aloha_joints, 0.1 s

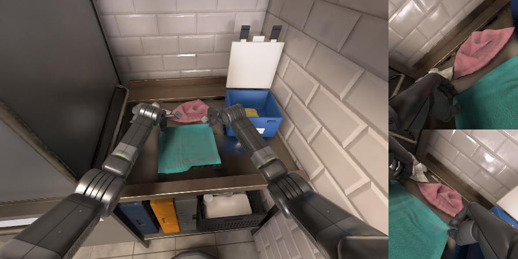R joints 41 12 -26 68 21 -52 12, 658 -145 904, 19 10 -98, 97 16 21, 0, tips 15 39 124, 22 51 126, 7 48 126, -12 47 121, -27 49 109. L joints 50 -1 -27 47 6 -54 21, 679 84 880, 7 -1 -100, -100 5 -7, 22, tips 15 -29 124, 21 -66 125, 4 -66 125, -12 -66 122, -28 -68 109. Torso joints 383. Base. Head -6 46. Camera 74 -9 1476, 69 -7 -72, -10 -100 0
[0.876, -0.025, -0.472, 0.812, 0.102, -0.945, 0.373, 0.23, 0.015, -0.029, 0.124, 0.021, -0.066, 0.125, 0.004, -0.066, 0.125, -0.012, -0.066, 0.122, -0.028, -0.068, 0.109, 0.709, 0.218, -0.460, 1.187, 0.365, -0.911, 0.214, 0.00, 0.015, 0.039, 0.124, 0.022, 0.051, 0.126, 0.007, 0.048, 0.126, -0.012, 0.047, 0.121, -0.027, 0.049, 0.109, 0.383, 0.000, 0.000, 0.000, -0.098, 0.798]

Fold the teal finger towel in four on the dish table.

[0.881, -0.018, -0.496, 0.805, 0.117, -0.938, 0.385, 0.23, 0.015, -0.028, 0.124, 0.021, -0.066, 0.125, 0.004, -0.066, 0.125, -0.012, -0.066, 0.122, -0.027, -0.067, 0.109, 0.711, 0.217, -0.461, 1.183, 0.366, -0.911, 0.213, 0.00, 0.020, 0.075, 0.105, 0.018, 0.029, 0.115, 0.005, 0.038, 0.120, -0.012, 0.047, 0.121, -0.027, 0.049, 0.109, 0.382, 0.000, 0.000, 0.000, -0.097, 0.799]
